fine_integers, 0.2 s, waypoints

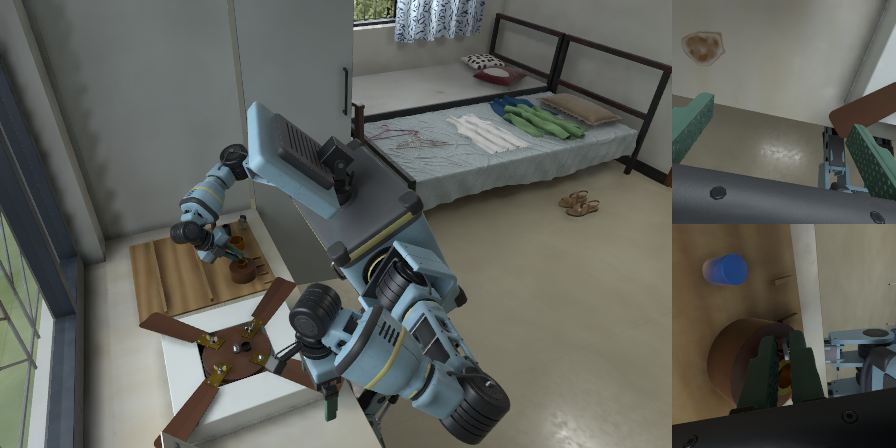R 333 -347 77, -71 -7 -70, -70 -7 71, 11. L 334 400 305, -1 0 -100, 0 -100 0, 110. Base. Camera 530 932 1089, -33 -75 -58, -92 40 0
33267,-34678,7733,18298,-16516,-7009,1098,33357,39962,30539,31380,-10,-79,11000,0,0,0

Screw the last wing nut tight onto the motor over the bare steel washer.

33141,-34617,7602,18304,-16515,-7010,1098,33354,39960,30541,31381,-10,-79,11000,-3,0,0
